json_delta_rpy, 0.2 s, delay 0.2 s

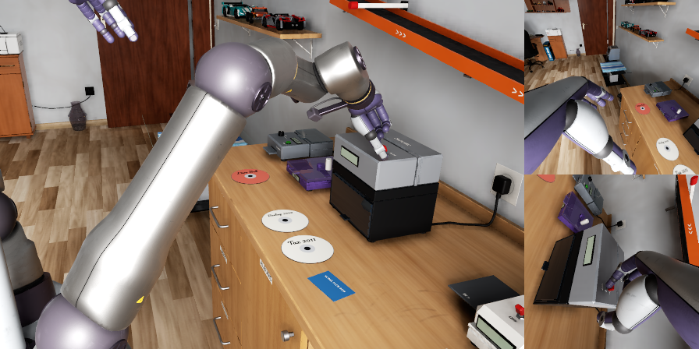R 690 -223 234, 35 -40 -85, 80 59 5, 21, tips 17 21 137, 25 81 138, 6 36 98, -11 31 88. L 292 95 473, 52 -23 -82, -40 -92 0, 106, tips 17 12 136, 28 -115 137, 5 -116 138, -18 -116 134. Camera -150 -702 559, 65 65 -39, 71 -70 1

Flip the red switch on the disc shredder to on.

{"right": {"position": {"x": 4.0, "y": -1.7, "z": -0.2}, "rotation": {"roll": 0.1, "pitch": 0.1, "yaw": 0.1}, "grip": 0.21}}
